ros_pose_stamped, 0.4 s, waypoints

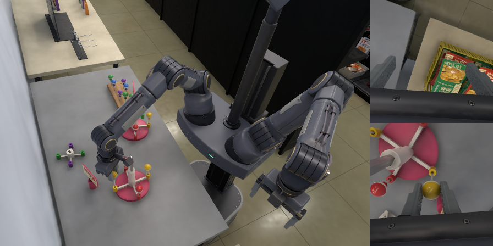R 587 -97 143, -5 5 -100, 90 44 -3, 27. L 380 403 394, 0 0 -100, 0 100 0, 110. Base. Camera 857 428 1068, -54 -44 -72, -73 67 13
right_pose: {position: {x: 0.5868, y: -0.0973, z: 0.1426}, orientation: {x: -0.531, y: -0.846, z: -0.006, w: 0.035}}
right_gripper: {position: 0.0273}
left_pose: {position: {x: 0.3795, y: 0.4033, z: 0.3938}, orientation: {x: 0.000, y: -1.000, z: 0.000, w: 0.001}}
left_gripper: {position: 0.1100}
base: {forward: 0.0000, left: 0.0000, turn_left: 0.000}

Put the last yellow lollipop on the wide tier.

right_pose: {position: {x: 0.5898, y: -0.0987, z: 0.1271}, orientation: {x: -0.531, y: -0.845, z: -0.003, w: 0.055}}
right_gripper: {position: 0.0217}
left_pose: {position: {x: 0.3800, y: 0.4031, z: 0.3937}, orientation: {x: 0.000, y: -1.000, z: 0.000, w: 0.001}}
base: {forward: -0.0001, left: 0.0001, turn_left: 0.000}
